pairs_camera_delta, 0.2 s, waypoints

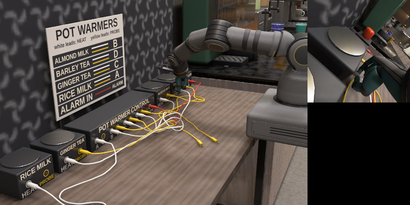R 119 -48 1675, -8 92 38, 47 -30 83, 1, tips 14 29 90, 15 47 92, 6 37 53. Base. Camera 1358, -2 -94 -33

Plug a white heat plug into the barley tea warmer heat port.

position x=-9 y=-1 z=+2 rotation rx=+0.1 ry=-0.3 rz=+0.0 grip=-1 thumb thumb_x=+3 thumb_y=+16 thumb_z=-9 index index_x=+4 index_y=-16 index_z=-11 middle middle_x=+0 middle_y=+0 middle_z=+1 | base forward=+0 left=+0 turn_left=+0.0
